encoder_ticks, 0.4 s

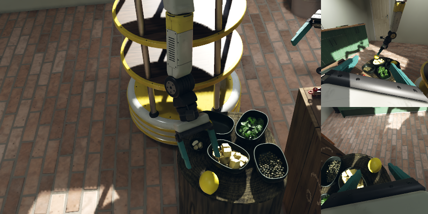R joints -21 93 -18 77 162 25 23, 729 26 107, 56 21 -80, 35 -94 0, 94. L joints 73 68 7 93 55 71 -7, 450 417 326, 63 -72 -28, -77 -53 -36, 110. Camera 1503 -48 1166, -70 -4 -72, 3 100 -9
1815,3101,1843,2926,3890,2333,2305,94,2877,2818,2131,3111,2670,2860,1963,110

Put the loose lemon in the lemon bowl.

1818,3162,1827,2819,3853,2292,2368,94,2877,2818,2131,3111,2670,2860,1963,110
